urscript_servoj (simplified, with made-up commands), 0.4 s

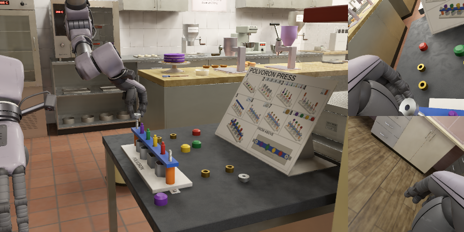R joints 39 -20 31 147 38 -152, 620 59 124, 0 0 -100, 100 0 0, 96, tips 15 -12 123, 26 105 124, 5 106 125, -16 106 122, -40 102 103. L joints -39 5 113 -26 -97 130, 97 393 123, 0 1 -100, 58 -81 -1, 22, tips 15 -28 124, 22 -65 125, 5 -64 125, -12 -42 57, -28 -40 51. Torso joints 725. Base. Camera 1143 117 397, -90 35 -25, 37 93 0
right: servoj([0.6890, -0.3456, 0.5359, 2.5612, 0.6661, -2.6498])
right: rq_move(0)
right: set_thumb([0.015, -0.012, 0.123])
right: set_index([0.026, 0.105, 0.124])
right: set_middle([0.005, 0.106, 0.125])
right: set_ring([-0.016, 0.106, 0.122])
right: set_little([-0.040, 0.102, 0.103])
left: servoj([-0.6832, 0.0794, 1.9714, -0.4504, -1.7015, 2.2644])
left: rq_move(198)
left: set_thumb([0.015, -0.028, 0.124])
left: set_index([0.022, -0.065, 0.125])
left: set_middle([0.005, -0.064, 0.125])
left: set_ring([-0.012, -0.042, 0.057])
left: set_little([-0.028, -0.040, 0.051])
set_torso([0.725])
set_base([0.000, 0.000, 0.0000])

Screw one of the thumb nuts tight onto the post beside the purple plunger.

right: servoj([0.6874, -0.3456, 0.5385, 2.5620, 0.6669, -2.6512])
left: servoj([-0.6741, 0.0748, 1.9333, -0.4543, -1.6738, 2.2747])
left: rq_move(237)
left: set_thumb([0.017, -0.043, 0.119])
left: set_index([0.021, -0.057, 0.123])
left: set_middle([0.005, -0.058, 0.122])
left: set_ring([-0.011, -0.041, 0.057])
left: set_little([-0.027, -0.040, 0.051])
